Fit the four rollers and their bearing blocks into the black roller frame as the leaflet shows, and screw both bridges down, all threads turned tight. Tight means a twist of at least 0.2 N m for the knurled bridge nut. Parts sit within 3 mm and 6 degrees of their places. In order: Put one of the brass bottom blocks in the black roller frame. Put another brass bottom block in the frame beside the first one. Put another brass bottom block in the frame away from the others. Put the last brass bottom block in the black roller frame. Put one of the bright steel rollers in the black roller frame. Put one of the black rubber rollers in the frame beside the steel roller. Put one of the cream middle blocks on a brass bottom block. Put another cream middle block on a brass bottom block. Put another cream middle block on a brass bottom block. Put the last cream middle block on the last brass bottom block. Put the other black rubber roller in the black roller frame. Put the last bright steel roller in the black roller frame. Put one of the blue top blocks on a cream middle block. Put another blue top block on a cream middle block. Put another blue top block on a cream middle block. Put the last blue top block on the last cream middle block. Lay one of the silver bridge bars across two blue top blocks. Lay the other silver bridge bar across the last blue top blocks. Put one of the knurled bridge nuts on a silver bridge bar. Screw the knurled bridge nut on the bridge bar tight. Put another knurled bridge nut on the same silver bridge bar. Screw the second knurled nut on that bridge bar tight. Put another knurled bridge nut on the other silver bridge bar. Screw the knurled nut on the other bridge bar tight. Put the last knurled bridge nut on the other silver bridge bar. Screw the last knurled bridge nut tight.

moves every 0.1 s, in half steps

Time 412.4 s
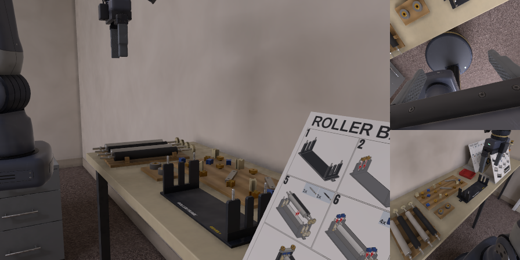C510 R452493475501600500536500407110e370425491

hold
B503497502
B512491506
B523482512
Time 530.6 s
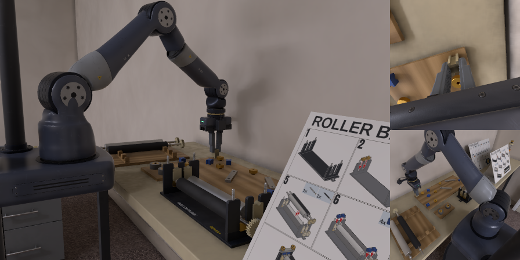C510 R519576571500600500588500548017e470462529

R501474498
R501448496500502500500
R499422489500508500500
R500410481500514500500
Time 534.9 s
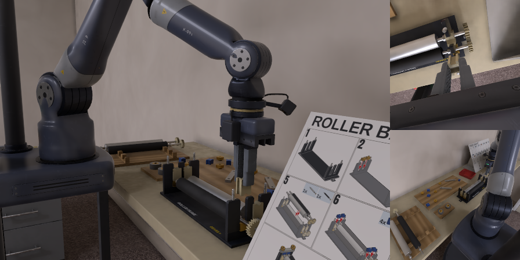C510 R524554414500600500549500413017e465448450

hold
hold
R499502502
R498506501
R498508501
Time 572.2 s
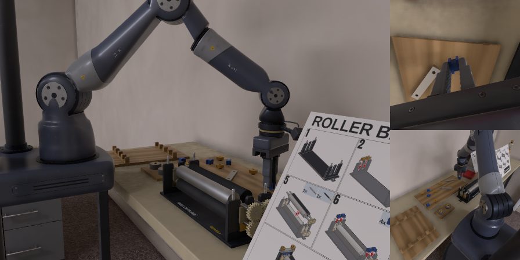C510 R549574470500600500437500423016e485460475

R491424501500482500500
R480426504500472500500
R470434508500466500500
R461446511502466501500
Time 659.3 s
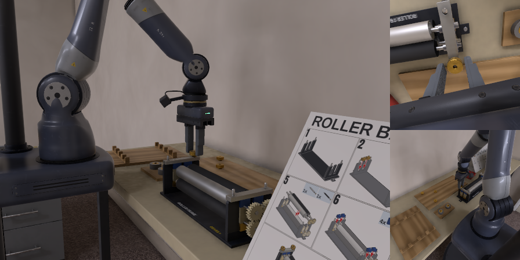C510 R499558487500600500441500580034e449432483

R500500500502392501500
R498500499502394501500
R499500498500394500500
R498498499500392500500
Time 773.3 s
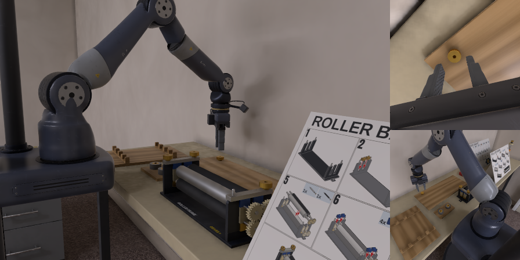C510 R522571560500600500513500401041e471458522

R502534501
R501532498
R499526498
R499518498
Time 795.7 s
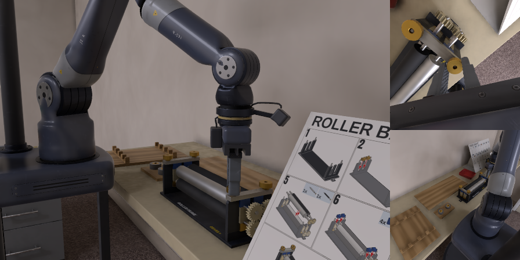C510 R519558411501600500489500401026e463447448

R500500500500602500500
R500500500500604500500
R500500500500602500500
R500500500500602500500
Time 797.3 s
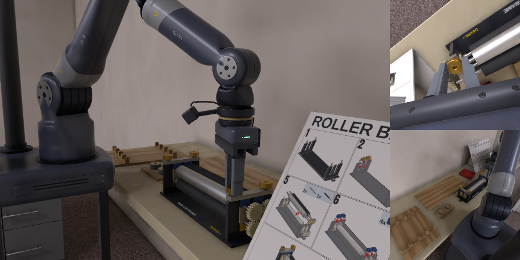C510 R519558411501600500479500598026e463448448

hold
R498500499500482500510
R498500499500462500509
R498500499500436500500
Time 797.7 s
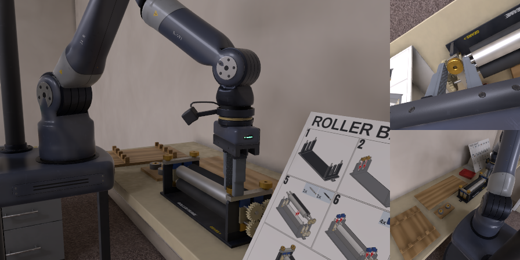C510 R519558411500600500466500594034e463448448

R499498502500410500500
R499498502500400500500
R499498502500396500500
R499498502500396500500
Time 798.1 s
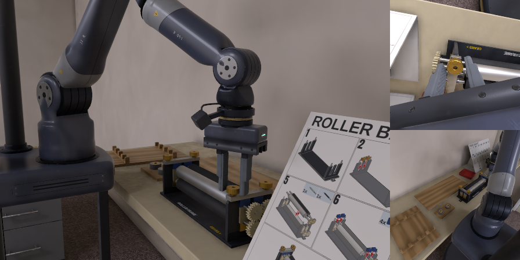C510 R519558411500600500412500548035e463448448

R499500502501396498500
R500500500501398498500
R498498499500396500500
R498498501500396500500
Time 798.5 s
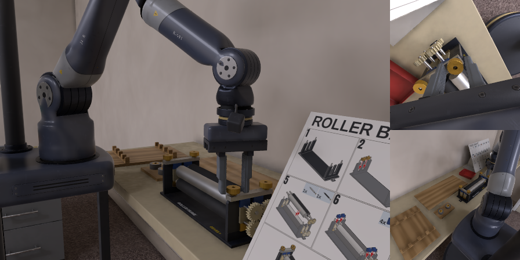C510 R519558411500600500404500472035e463448448

R499500502500396500500
R500500500500396500500
R500498500500396500500
R498498501500396500500
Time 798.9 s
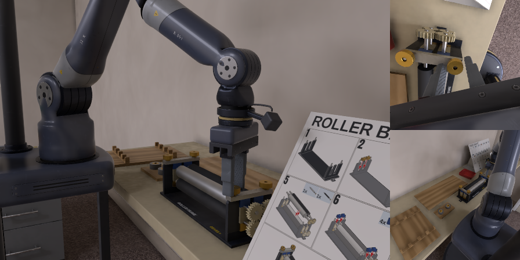C510 R519558411500600500453500412035e463448448

R498500501500398500500
R499500502500398500500
R500498500500398500500
R500498500500398500500
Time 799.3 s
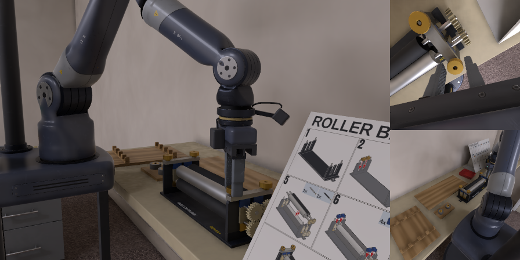C510 R519558411500600500528500404035e463448448

R500500500500394500500
R499500502500398500500
R498498501500398500500
R498498501501398498500
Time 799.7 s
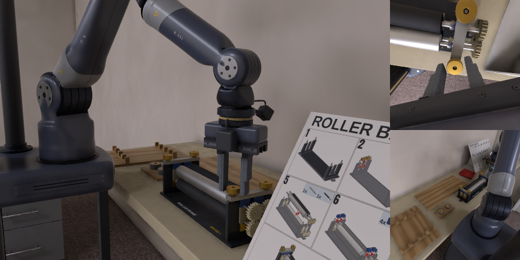C510 R519558411500600500588500453035e463448448

R498498499501396498500
R500500500500396500500
R499500502500396500500
R499500502500396500500
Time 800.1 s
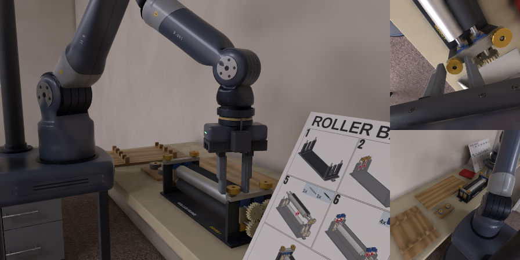C510 R519558411500600500596500529035e463448448

R498498499500404500500
R500498500500440500500
R499498502500480500500
hold
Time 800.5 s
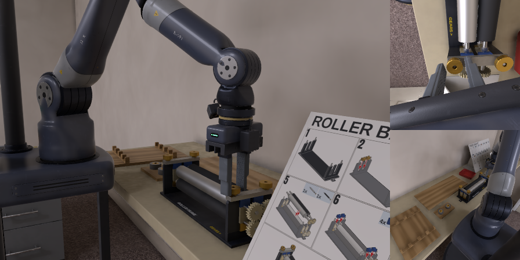C510 R519558411500600500573500569035e463448448

hold
R498500499500516500482
R498500499500536500500
R500500500500564500500
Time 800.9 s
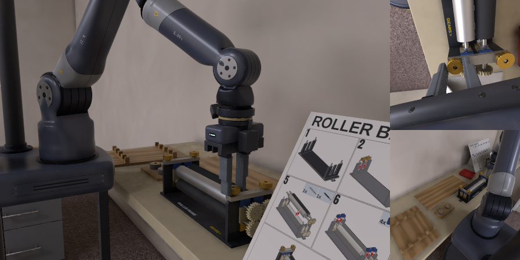C510 R519558411500600500581500558027e463448448

R500500500500590500500
R500500500500602500500
R500500500500602500500
R500500500500604500500
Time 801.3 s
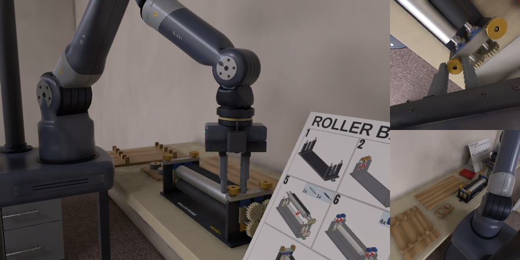C510 R519558411501600501599500490026e463448448

R500500500499602502500
R500500500499604502500
R500500500500602500500
R500500500500604500500
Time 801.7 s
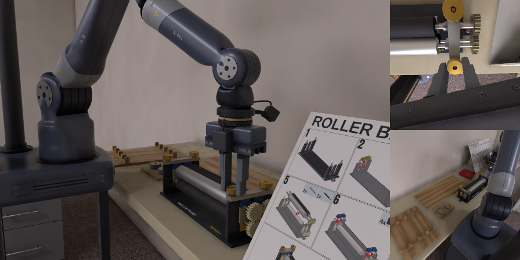C510 R519558411500600500563500422026e463448448

R500500500500602500500
R500500500499604502500
R500500500499602502500
R500500500500604500500
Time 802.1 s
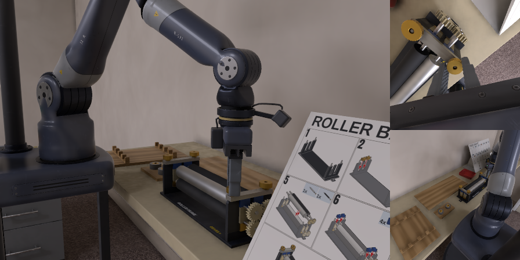C510 R519558411500600501490500400026e464448448

R500500500498604499500
R500500500498604499500
R500500500500602500500
R500500500500602500500
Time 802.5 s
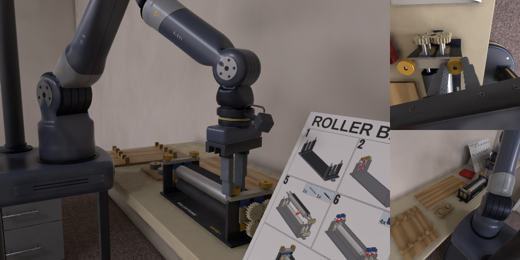C510 R519558411500600500422500437026e463448448

R500498500500602500500
R500498500498604499500
R500498500498602501500
R500498500500604500500
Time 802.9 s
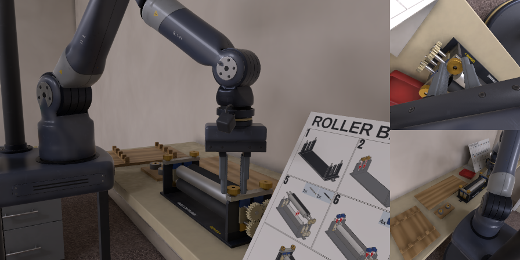C510 R519558411500600500400500510026e463448448

R500498500500604500500
R500498500500604500500
R500498500500602500500
R500498500500604500500
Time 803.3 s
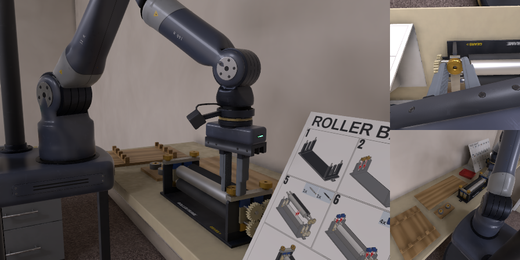C510 R519558411500600500437500577026e463448448

R500498500500596500500
R500498500500560500500
hold
hold
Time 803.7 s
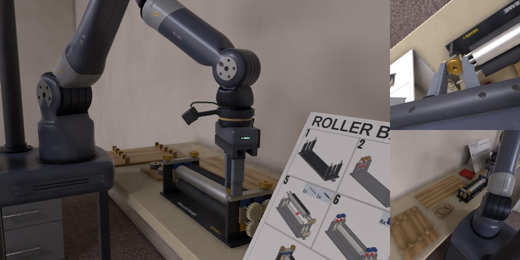C510 R519558411500600500478500598026e463448448

hold
R500498500500484500510
R500498500500464500509
R498500501500434500500
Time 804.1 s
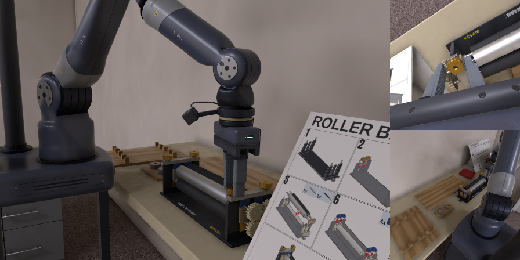C510 R519558411500600500466500594035e463448448

R498500501500410500500
R499498502500398500500
R499498502500398500500
R499500502501396498500
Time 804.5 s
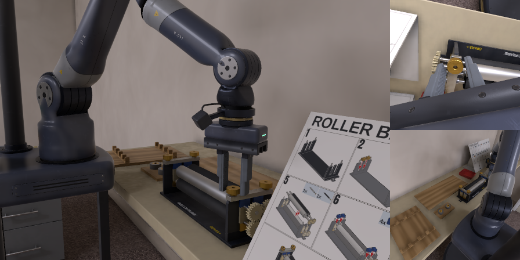C510 R519558411500600500417500556035e463448448

R498500501501398498500
R498498499500398500500
R500498500500398500500
R499500502500398500500
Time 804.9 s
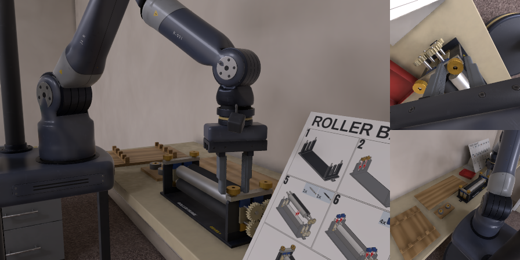C510 R519558411501600500404501471035e463448448

R498500501500398500500
R498498501500396500500
R500498500500396500500
R500500500500396500500
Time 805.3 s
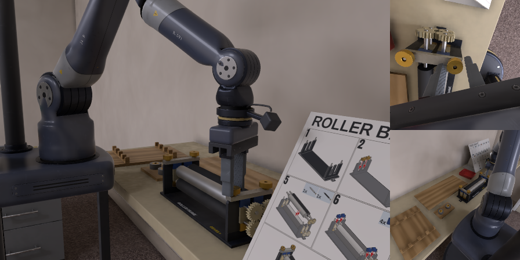C510 R519558411500600500452500412035e463448448

R499500502500396500500
R498498501500398500500
R499498502500396500500
R500500500500398500500
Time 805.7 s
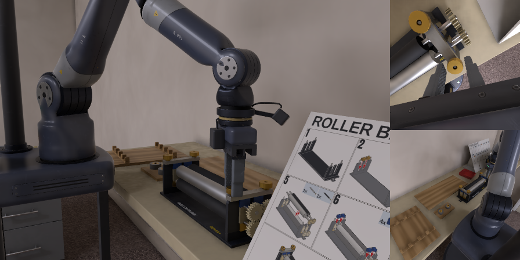C510 R519558411500600500529500404035e463448448

R500500500500398500500
R498498499500396500500
R498498501500398500500
R499498502501396498500
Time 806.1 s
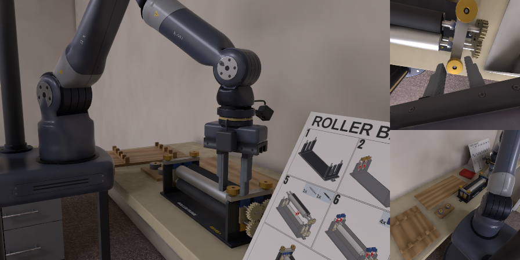C510 R519558411500600500588500453035e463448448

R499500502501398498500
R498500499500396500500
R498500499500396500500
R499498502500396500500
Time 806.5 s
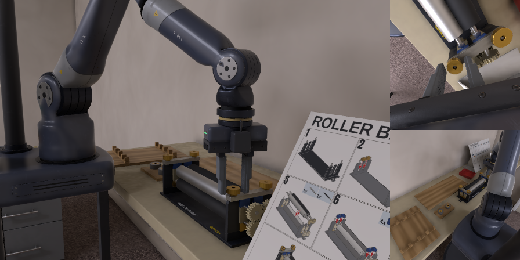C510 R519558411500600500596500528035e463448448

R499498502500404500500
R500498500500440500500
R500500500500480500500
hold
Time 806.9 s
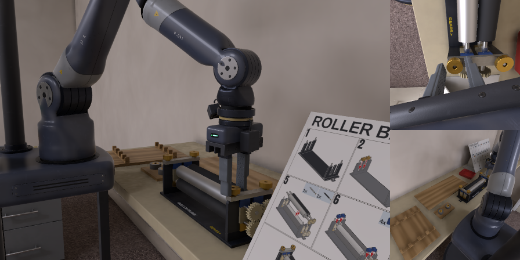C510 R519558411500600500573500569035e464448448

hold
R498498501500516500465
R498498501500536500500
R500500500500566500500
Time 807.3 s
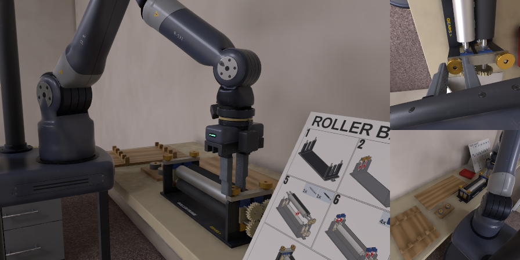C510 R519558411500600500581500559026e463448448

R500500500500594500500
R500500500498608499500
R500500500498608499500
R500500500500608500500
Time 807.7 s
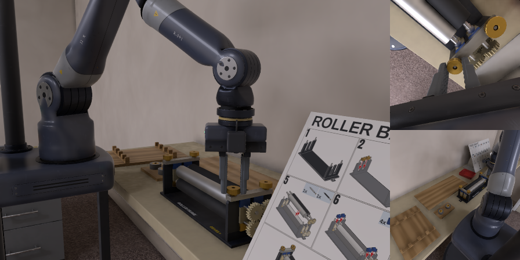C510 R519558411500600500599500486026e463448448

R500500500500608500500
R500500500500610500500
R500500500500608500500
R500500500500608500500
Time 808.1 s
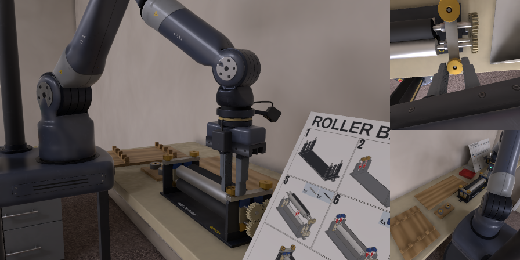C510 R519558411500600500557500418026e463448448

R500500500500608500500
R500500500500610500500
R500500500500608500500
R500498500499608502500
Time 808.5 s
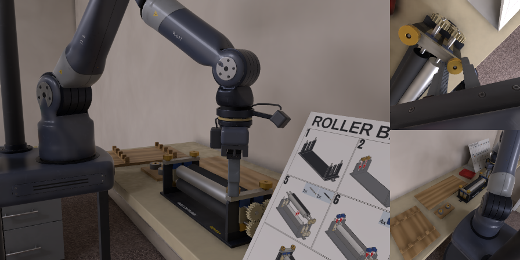C510 R519558411501600500479500402026e463448448

R500498500499610502500
R500498500500608500500
R500498500498604499500
R500498500498578499500
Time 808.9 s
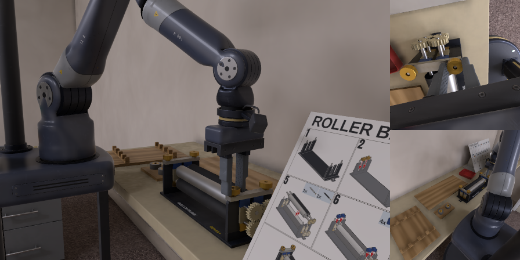C510 R519558411500600500415500448026e463448448

R500498500500552500500
R500498500500538500500
R500498500500536500500
R500498500500536500500
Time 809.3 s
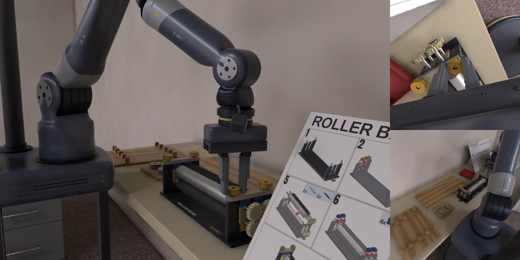C510 R519558411500600501402500479026e463448448

R500498500500536500500
R500498500500536500500
R500498500498536499500
R500498500498538499500
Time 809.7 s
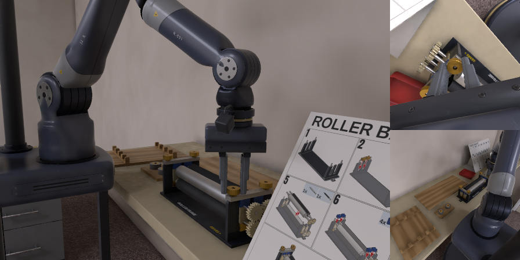C510 R519558411500600500400500506026e463448448

R500498500500538500500
R500498500500536500500
R500498500500536500500
R500498500500536500500
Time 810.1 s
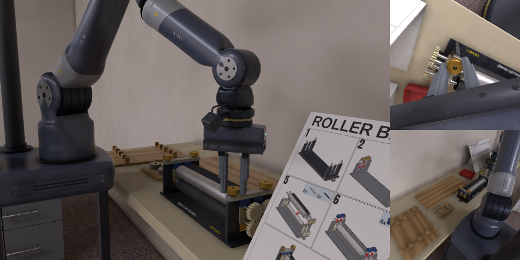C510 R519558411500600500406500534026e463448448

R500498500500536500500
R500498500500536500500
R500498500500536500500
R500498500500536500500
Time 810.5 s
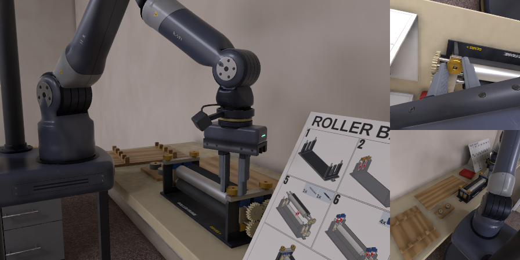C510 R519558411501600500418500558026e463448448

R500498500500536500500
R500498500500530500500
R500498500500520500500
R500498500500516500500
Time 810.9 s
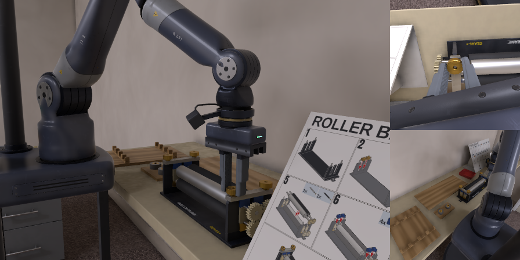C510 R519558411501600500432500574026e463448448

R500498500500518500500
R500498500500518500500
R500498500500516500500
R500498500500516500500
